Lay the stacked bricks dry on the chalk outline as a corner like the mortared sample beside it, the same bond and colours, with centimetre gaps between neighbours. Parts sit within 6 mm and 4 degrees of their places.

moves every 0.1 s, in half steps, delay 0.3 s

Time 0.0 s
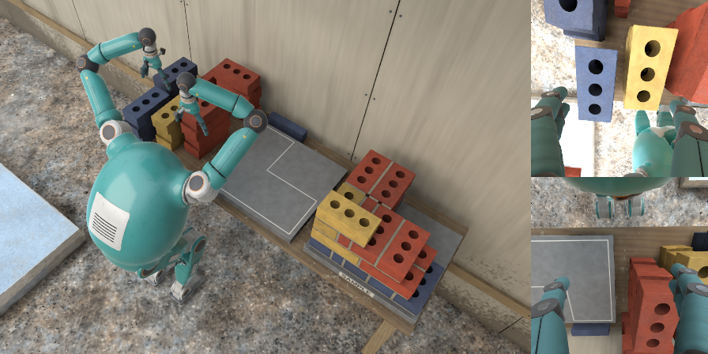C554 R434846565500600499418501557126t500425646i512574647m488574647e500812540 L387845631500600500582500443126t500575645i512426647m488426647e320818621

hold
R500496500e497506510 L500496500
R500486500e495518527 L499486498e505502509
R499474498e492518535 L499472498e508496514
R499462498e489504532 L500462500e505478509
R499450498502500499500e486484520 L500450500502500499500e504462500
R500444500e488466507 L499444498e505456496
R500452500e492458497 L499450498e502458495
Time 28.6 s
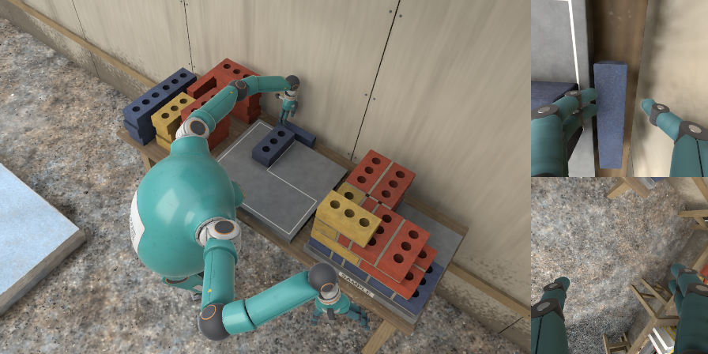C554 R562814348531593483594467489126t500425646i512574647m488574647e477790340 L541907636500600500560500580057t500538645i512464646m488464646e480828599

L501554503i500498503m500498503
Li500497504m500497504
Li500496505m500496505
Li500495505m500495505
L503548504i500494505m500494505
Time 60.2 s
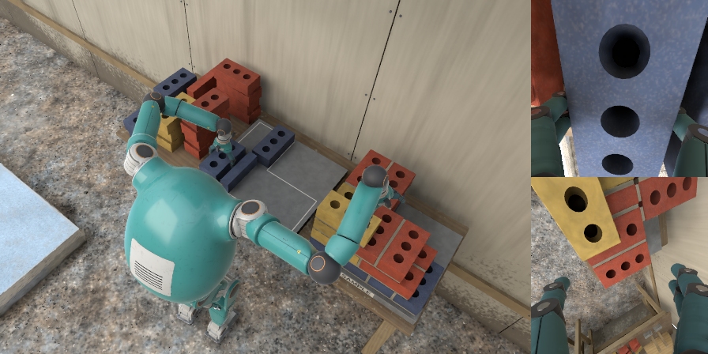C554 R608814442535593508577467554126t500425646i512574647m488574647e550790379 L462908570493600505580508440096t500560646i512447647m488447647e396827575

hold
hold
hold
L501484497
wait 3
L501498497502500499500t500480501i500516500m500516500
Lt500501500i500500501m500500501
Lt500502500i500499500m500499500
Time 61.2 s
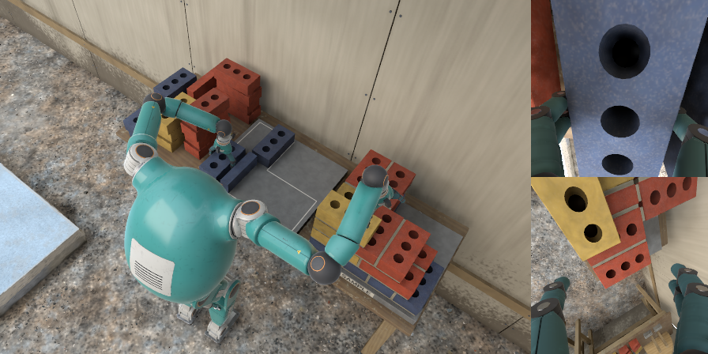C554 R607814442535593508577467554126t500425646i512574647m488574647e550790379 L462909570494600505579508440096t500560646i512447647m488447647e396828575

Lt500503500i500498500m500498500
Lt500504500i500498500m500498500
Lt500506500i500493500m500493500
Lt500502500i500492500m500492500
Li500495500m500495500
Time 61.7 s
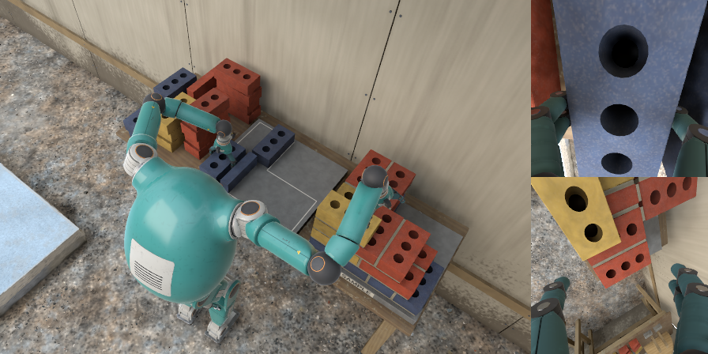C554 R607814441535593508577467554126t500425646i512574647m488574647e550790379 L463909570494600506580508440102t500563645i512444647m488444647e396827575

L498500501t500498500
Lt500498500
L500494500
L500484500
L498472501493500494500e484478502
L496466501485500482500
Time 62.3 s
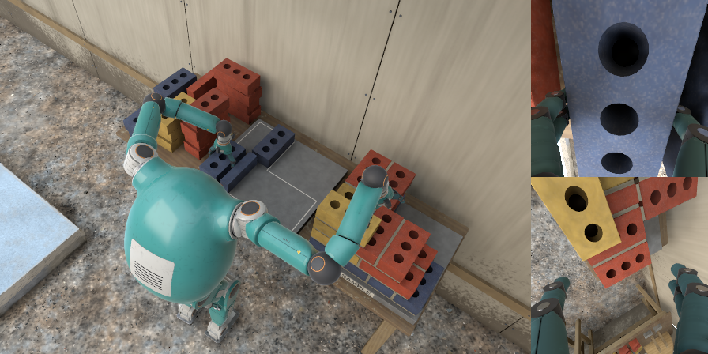C554 R607814441535593508577467554126t500425646i512574647m488574647e550790379 L462909570494600506579508440111t500565645i512437647m488437647e396828575

L498466501479500474500
L503474497479502472500
L510482492483502477500
L519492487
L520498486i500501500m500501500
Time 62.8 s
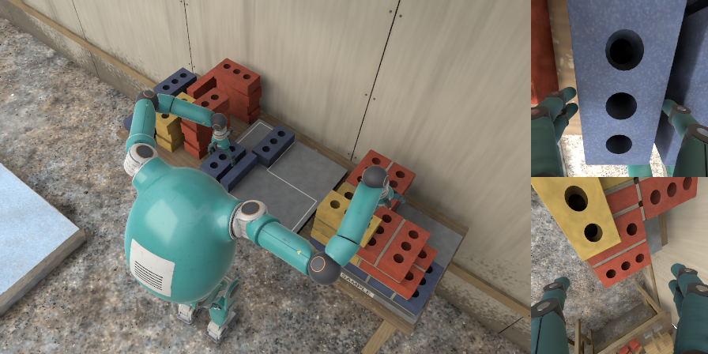C554 R607814441535593508577467554126t500425646i512574647m488574647e550790379 L462902569505600497579494440110t500564645i512437647m488437647e388824575

L517498487
Li500509502m500508502
Li500511502m500511502
L509498495i500513502m500512502
Li500513503m500513502
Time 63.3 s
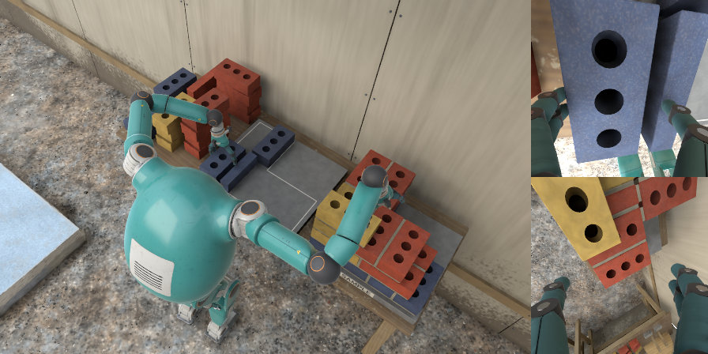C554 R607814441535593508577467554126t500425646i512574647m488574647e550790379 L465900567515598489578482440118t500564645i512429645m488429645e384824574

L508498493i500513503m500513502
Li500513503m500512503
L508498493i500513503m500512503
hold
L509498495i500512502m500511502
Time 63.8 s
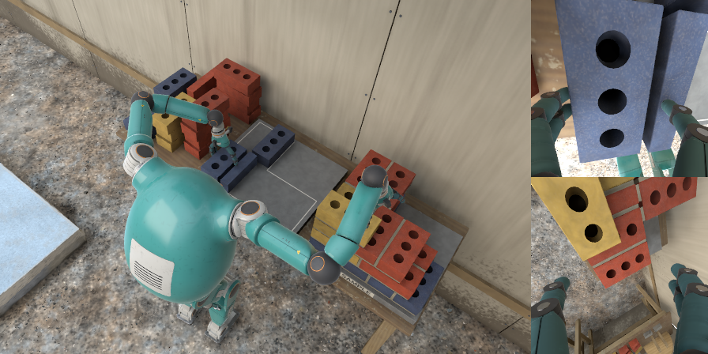C554 R607814441535593508577467554126t500425646i512574647m488574647e550790379 L466900567515598489578481440114t500564645i512433645m488434645e385825574

hold
L508498493
hold
L501496497i500509502
L490494508m500507502
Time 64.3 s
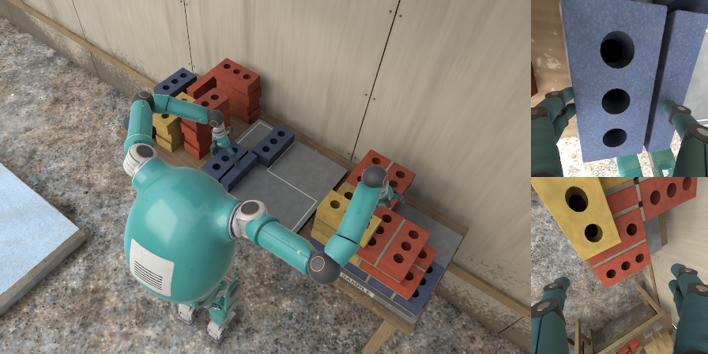C554 R607814441535593508577467554126t500425646i512574647m488574647e550790379 L466900566515598489578481440109t500564646i512438647m488438647e385825574

L486494509i500507501m500506501
Li500504501m500503501
L498502501500500500500i500496499m500495499
Li500492499m500493499
Lm500493498
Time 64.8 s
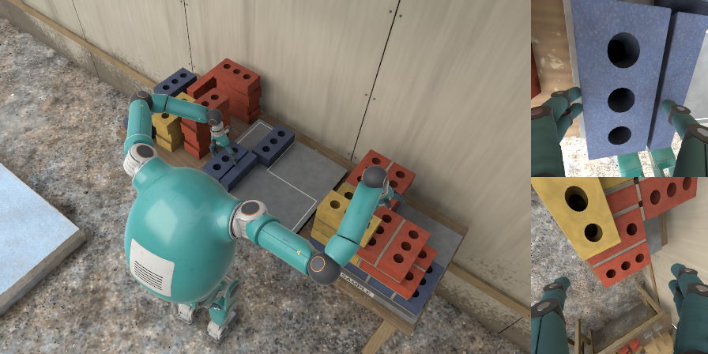C554 R607814441535593508577467554126t500425646i512574647m488574647e550790379 L465899567516598489578481440103t500564646i512445648m488444648e383824574

Li500495499
hold
L499500503
Lm500499500
hold
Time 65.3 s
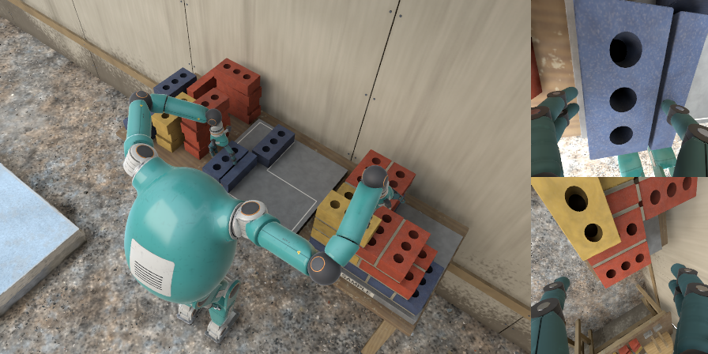C554 R607814441535593508577467554126t500425646i512574647m488574647e550790379 L464900567516598489578481440109t500564646i512438647m488438647e383824574

hold
hold
L500492500t500504500i500496500m500497500
L500480500t500505500i500494500m500495500
L500454500i500495500
L500430500
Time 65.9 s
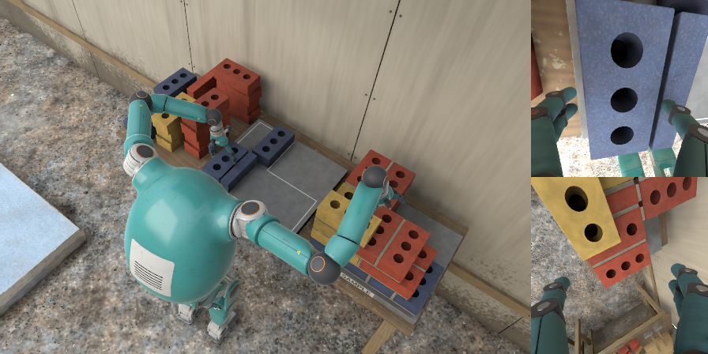C554 R607814441535593508577467554126t500425646i512574647m488574647e550790379 L464900568516598489578481440111t500564645i512437647m488436646e383824574

L501412502
L502408499e497450497
L500406500
L500406500
L495408504
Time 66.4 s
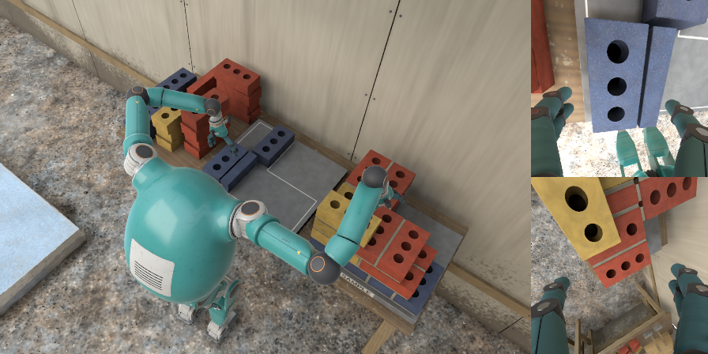C554 R607814441535593508577467554126t500425646i512574647m488574647e550790379 L464883568516598489578481440121t500569645i512432647m488431646e381817574

L486410509501500502500
L463424522502500506500
L442442539505500507500
L425466550508500510500
L417488552509500514500e452480480
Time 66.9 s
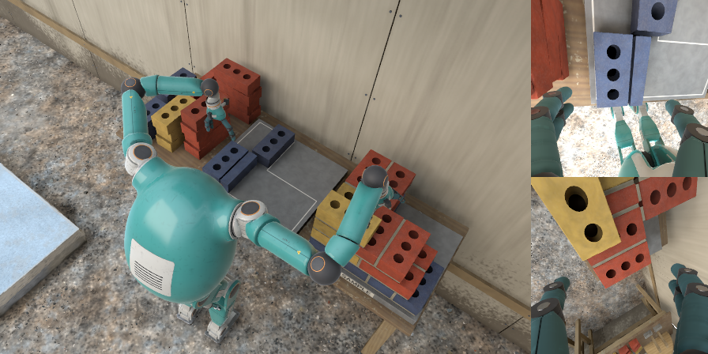C554 R607814441535593508577467554126t500425646i512574647m488574647e550790379 L462858569515598490578482440121t500569645i512432647m488431646e379805572

L414498556513500517500
L416500555513500517500
L416500555512500515500
L413502554509500512500
L413500554505500509500
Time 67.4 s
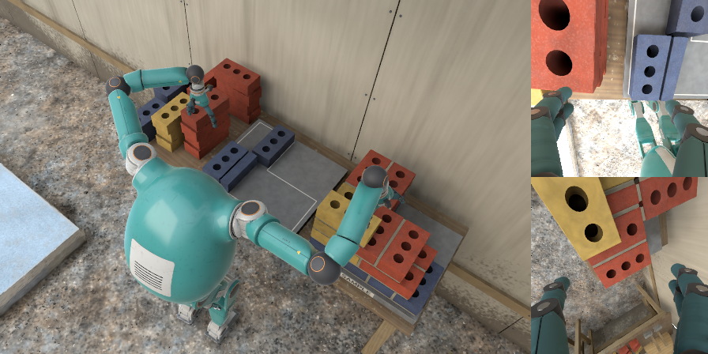C554 R607814441535593508577467554126t500425646i512574647m488574647e550790379 L440851583503600499579496439121t500569645i512432647m488431646e367800567

L414500556504500505500
L412500556
L412500556501500502500
L414500556
L414502556e478492481
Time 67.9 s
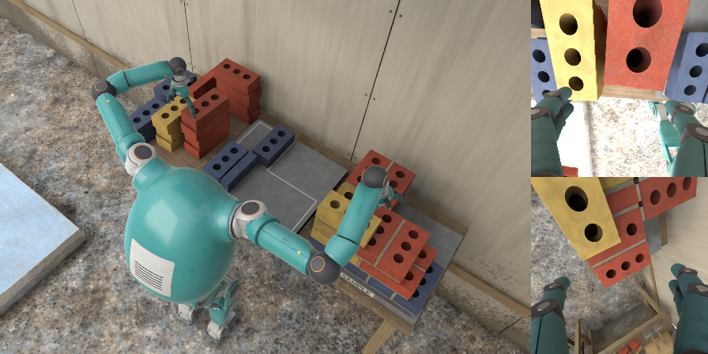C554 R607814441535593508577467554126t500425646i512574647m488574647e550790379 L416851598496600504579506439121t500569645i512432647m488431646e355799561

L414504556
L416510555
L417532552
L425548550
L429560546
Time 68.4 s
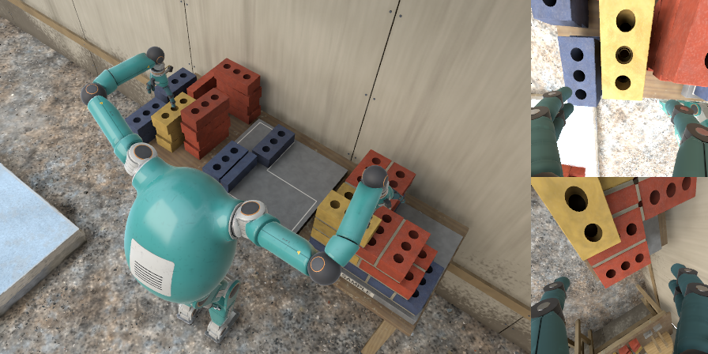C554 R607814441535593508577466554126t500425646i512574647m488574647e550790379 L392852613495600504579506439121t500569645i512432647m488431646e347798555

L433564544
L438568540
L446568533
L465550521503502501500
L485528510
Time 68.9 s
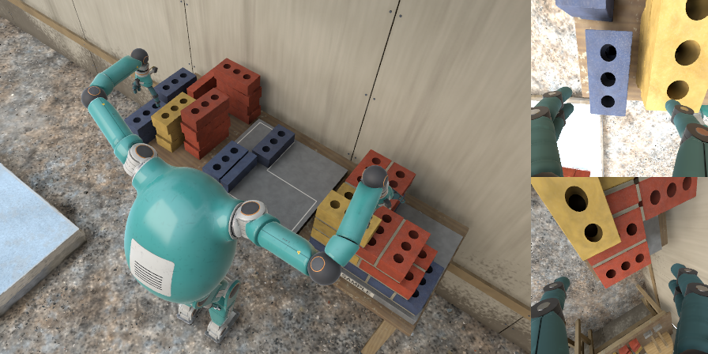C554 R607814441535593508577467554126t500425646i512574647m488574647e550790379 L372866626495600503579506439121t500569645i512432647m488431646e346802555

L496512501
L500504500
hold
hold
L501510502
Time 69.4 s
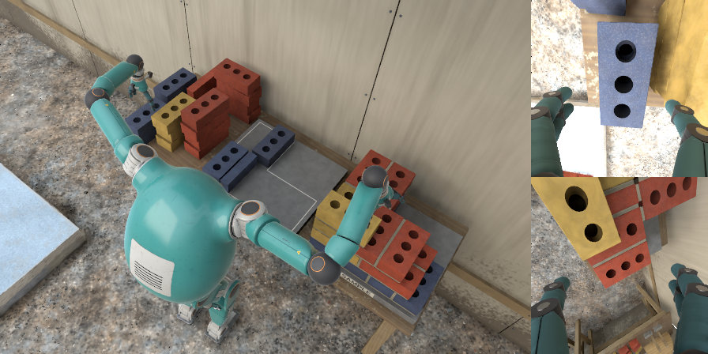C554 R607814441535593508577467554126t500425646i512574647m488574647e550790379 L365876630495600504578507438121t500569645i512432647m488431646e348807557

L501522504
L501542504
L501558502
L500566500
L500568500e511520511
L498568501500498500500
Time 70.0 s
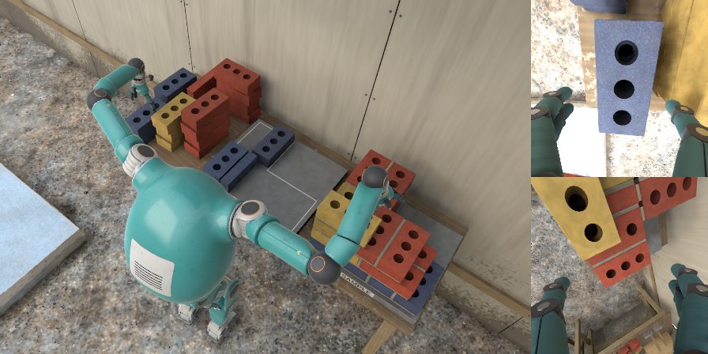C554 R607814441535593508577467554126t500425646i512574647m488574647e550790379 L366883631495600504578507438121t500569645i512432647m488431646e348809558

L500562500
L499548498
L500530500
L500512500
hold
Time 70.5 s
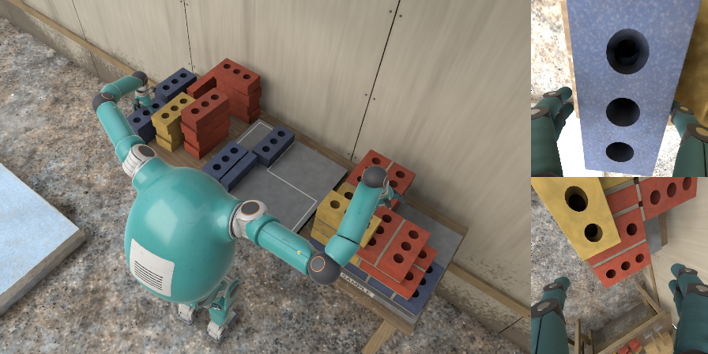C554 R607814441535593508577467554126t500425646i512574647m488574647e550790379 L366901631495600504579506439121t500569645i512432647m488431646e351815561

L500500500
hold
Lt500494500i500504500m500505500
Lm500506500
Li500504500m500506500
Lt500497500i500504500m500505500
Lt500503500i500504500m500506500
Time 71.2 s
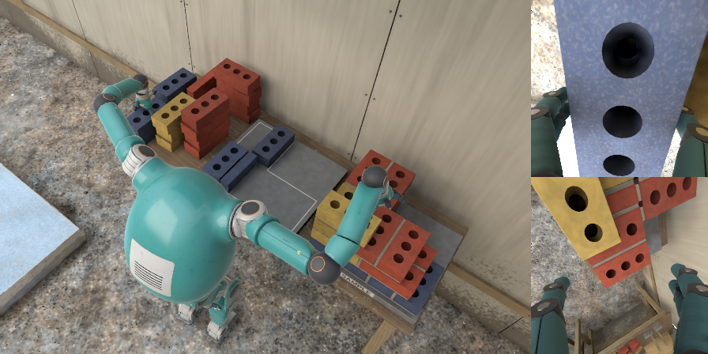C554 R607814441535593508577467554126t500425646i512574647m488574647e550790379 L366903631495600504579506439119t500568645i512432647m488432646e352817562

Li500504499m500506500
Li500504499m500506500
Li500504500m500506500
Li500506500m500506500
Li500506500m500506500
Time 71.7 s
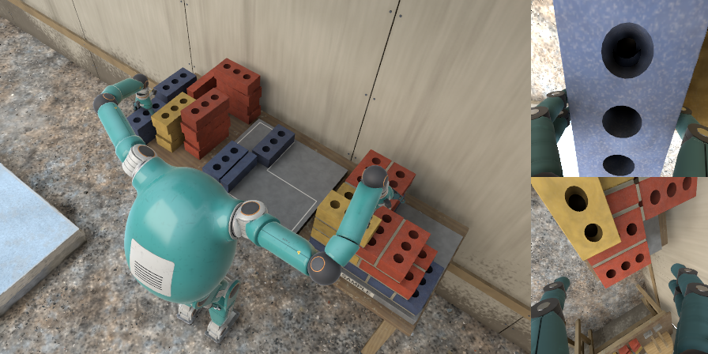C554 R607814441535593508577467554126t500425646i512574647m488574647e550790379 L366903631495600504579506439108t500566645i512439647m488442646e352817562

Li500505500m500501500
Li500506500
Li500506500
Lt500489502i500505501m500506501
Lt500474502i500515501m500517501
Lt500461500i500525499m500527499
Lt500460498i500531497m500532497
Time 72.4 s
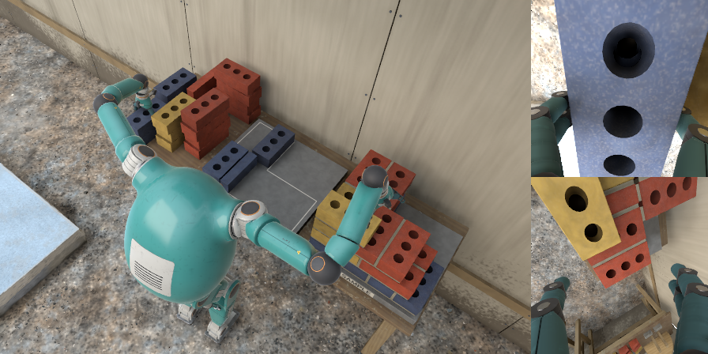C554 R607814441535593508577467554126t500425646i512574647m488574647e550790379 L366903631495600504579507439103t500568645i512448646m488447646e352817562

L498494501i500533497m500534497
L498490501
L498486501
L498482501
L498478501
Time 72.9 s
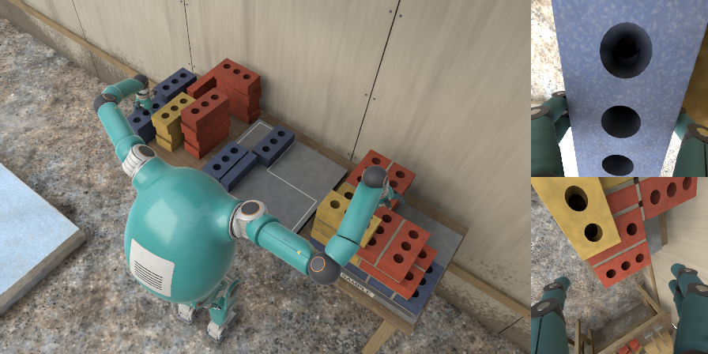C554 R607814441535593508577467554126t500425646i512574647m488574647e550790379 L366903631494600504579507439096t500561646i512447647m488447647e352817562

L499474503
L501472502t500460497i500531497m500531496
L503470501
L502468499
L502450499
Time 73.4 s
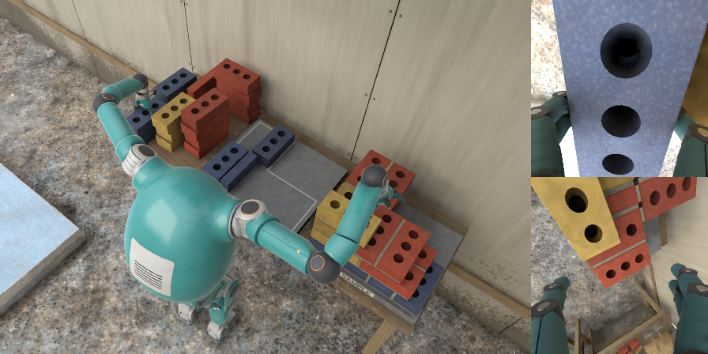C554 R607813442535593508577467554126t500425646i512574647m488574647e550790379 L365903631494600504579507439096t500561646i512448647m488448647e351817561

L501444497
L503442497
L502446495
L502440499
L501438497
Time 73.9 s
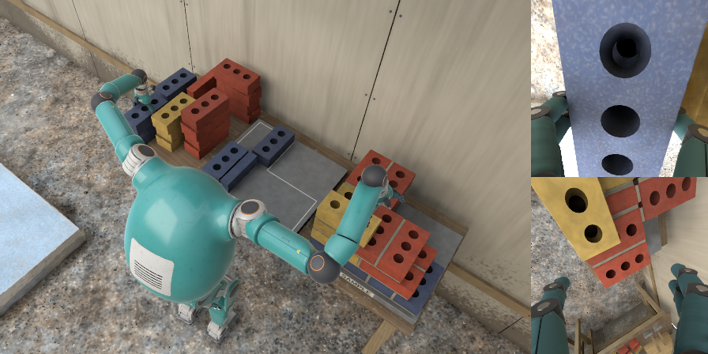C554 R607813442535593508577466554126t500425646i512574647m488574647e550790379 L365895632495600504579507439096t500560646i512447647m488447647e350813560

L501438497
L501438497
L503440497
L503438497
L501438497
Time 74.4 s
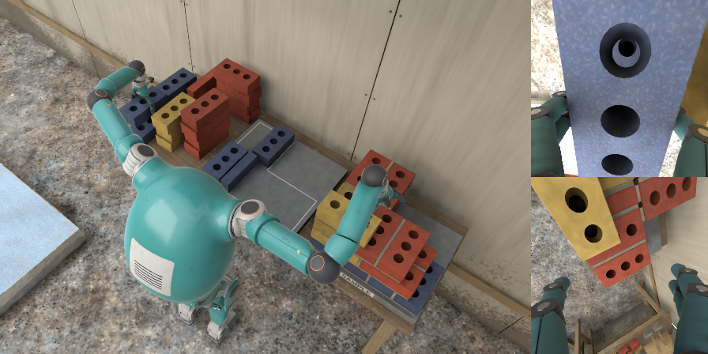C554 R607813442535593508577467554126t500425646i512574647m488574647e550790379 L365883631495600504579507439096t500561646i512447647m488447647e349809558

L502438499
L501438497
L503438497
L503438497
L503438497
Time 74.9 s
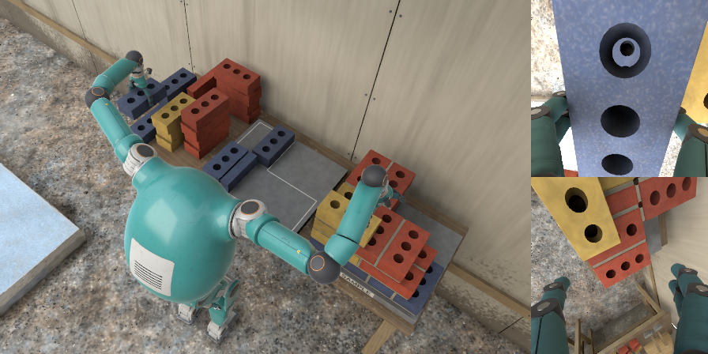C554 R607814442535593508577467554126t500425646i512574647m488574647e550790379 L365870631495600504579507439096t500561646i512447647m488447647e348805557

L503438497
L511440489
L526442479
L552444463
L574450451
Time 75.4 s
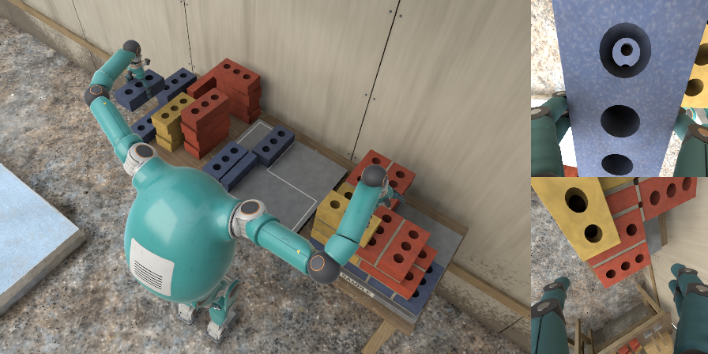C554 R607814442535593508577467554126t500425646i512574647m488574647e550790379 L366857631495600504579507439096t500561646i512447647m488447647e348802557

L587462442e497482491
L590470439e500484494
L591478436e504492500
L591482436e512496508
L592482438e515498511
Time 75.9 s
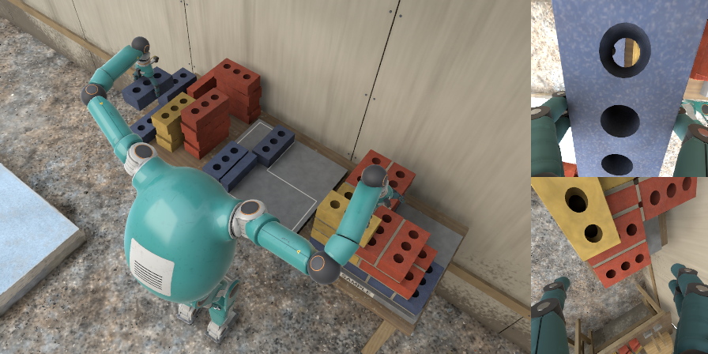C554 R607814442535593508577467554126t500425646i512574647m488574647e550790379 L380848622494600505579507439096t500560646i512447647m488447647e347798554

L590484439e520494514
L592488438e527498520
L590484439e532498522
L590486439e540498526
L590486439e547500529
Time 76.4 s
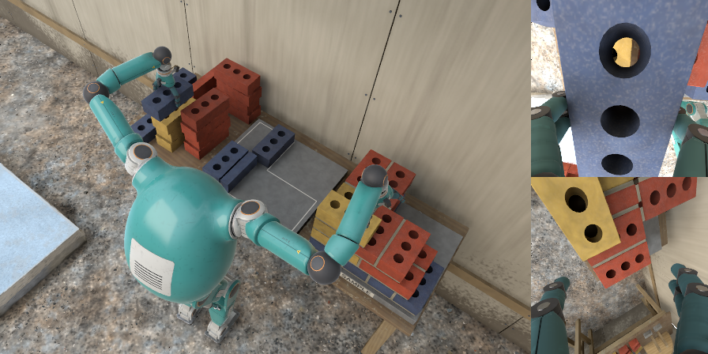C554 R607814442535593508577467554126t500425646i512574647m488574647e550790379 L405847605494600505579508439096t500560646i512447647m488447647e350797557

L591484436e554498531
L590484437e560494529
L590484439499500498500e568492528
L588488439e574494526
L590486439e579496524
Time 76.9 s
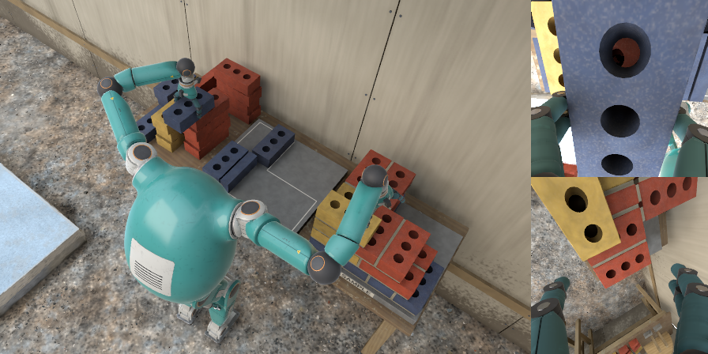C554 R607814442535593508577467554126t500425646i512574647m488574647e550790379 L429847589494600505579508439096t500560646i512447647m488447647e362798564

L590484437e584490518
L590494437499498498500e587496515
L586504440e587500510
L580524445e586508506
L573544449500500500500e581520504
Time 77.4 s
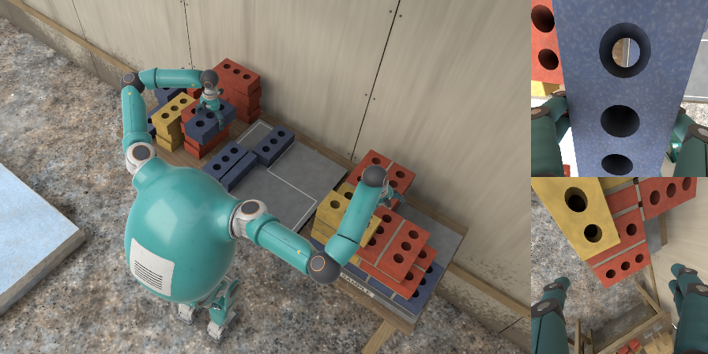C554 R607814442535593508577467554126t500425646i512574647m488574647e550790379 L454847572495600505579507439096t500560646i512447647m488447647e383797571

L570554453e579526500
L568556453e580530496
L567556451e578532492
L569554451e578530486
L567554451e578530480
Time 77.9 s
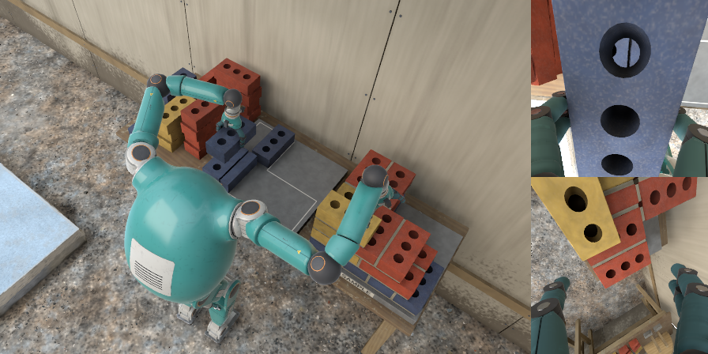C554 R608814442535593508577467554126t500425646i512574647m488574647e550790379 L476858558495600505580507440096t500560646i512447647m488447647e407802573

L566554454e576532476
L562558455e571538473
L554556463e560536473
L533536475501500497500e537522480
L515516488e517512489
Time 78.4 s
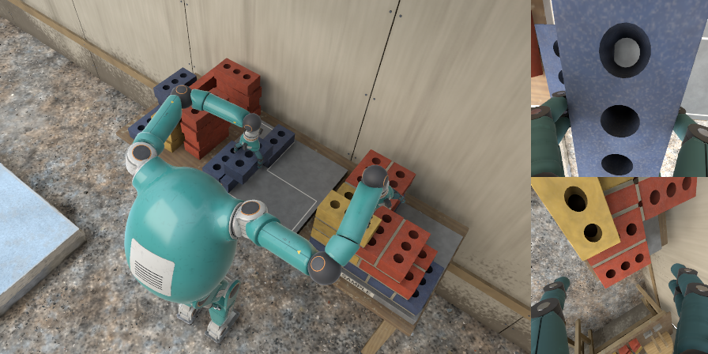C554 R608814441535593508577467554126t500425646i512574647m488574647e550790379 L495878545494600504580507440096t500560646i512447647m488447647e429812569

L503496497e506500498
Le500496500
L497486499
hold
L499486498
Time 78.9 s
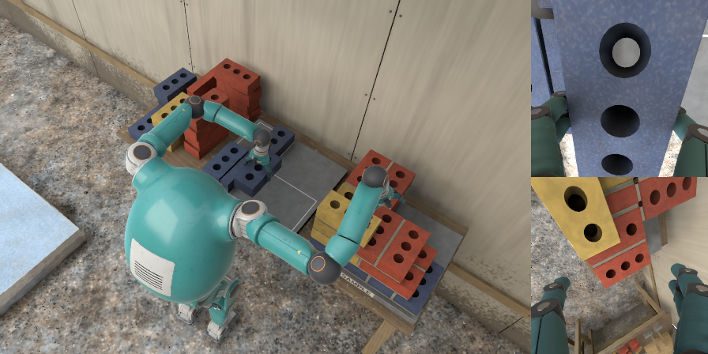C554 R608814441535593508577467554126t500425646i512574647m488574647e550790379 L503890540495600505580507440096t500560646i512447647m488447647e438820564

L499494496
L496504495501502502500
L496518495
L499528498
L499532498
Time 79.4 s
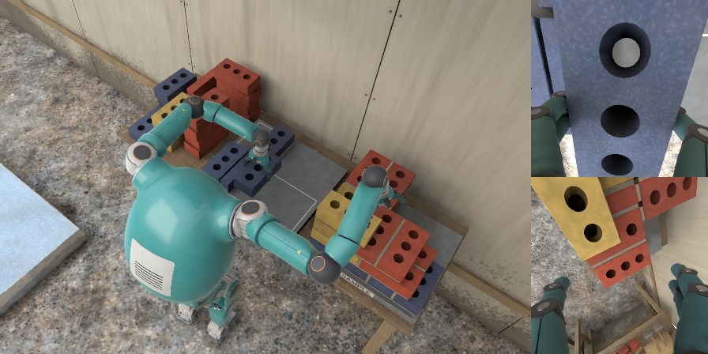C554 R608814441535593508577467554126t500425646i512574647m488574647e550790379 L503890540495600505580507440096t500560646i512447647m488447647e438820565

L499534498
L499534498
L501530497
L499520498
L499508498
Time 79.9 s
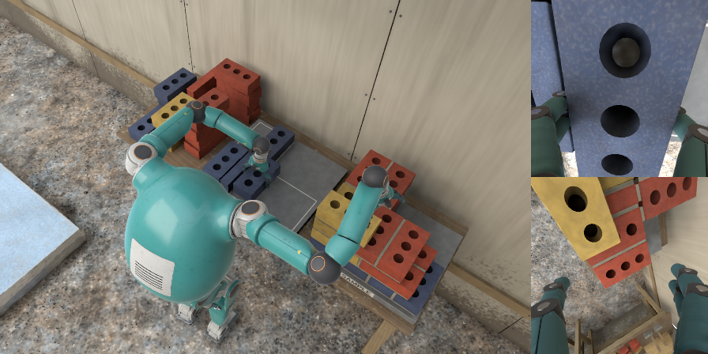C554 R608814441535593508577467554126t500425646i512574647m488574647e550790379 L503901539494600505579508440096t500560646i512447647m488447647e439826564

L500496500
hold
hold
L499498498t500471501i500524499m500524499
Lt500490501i500508500m500508500
